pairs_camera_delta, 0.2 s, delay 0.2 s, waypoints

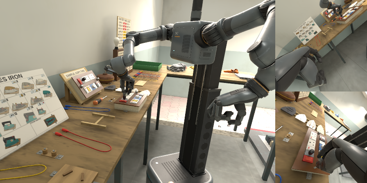R -74 6 1134, -5 95 31, 55 -23 80, 10, tips 17 32 123, 24 57 125, 6 60 124, -14 42 56. L 281 106 593, -6 95 30, 95 15 -29, 11, tips 17 -27 108, 26 -66 109, 6 -44 75, -13 -40 67. Base. Camera 463, 6 -95 -30

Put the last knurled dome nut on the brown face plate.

R: position x=+9 y=+29 z=-2 rotation rx=+0.2 ry=-2.4 rz=-0.7 grip=-10 thumb thumb_x=+2 thumb_y=+15 thumb_z=-4 index index_x=-1 index_y=-9 index_z=-3 middle middle_x=+0 middle_y=-5 middle_z=-2 ring ring_x=+0 ring_y=+0 ring_z=+0 | L: position x=+0 y=+0 z=+0 thumb thumb_x=+0 thumb_y=+0 thumb_z=+0 index index_x=+0 index_y=+0 index_z=+1 middle middle_x=+0 middle_y=+0 middle_z=+0 ring ring_x=+0 ring_y=+0 ring_z=+0 | base forward=+0 left=+0 turn_left=+0.0
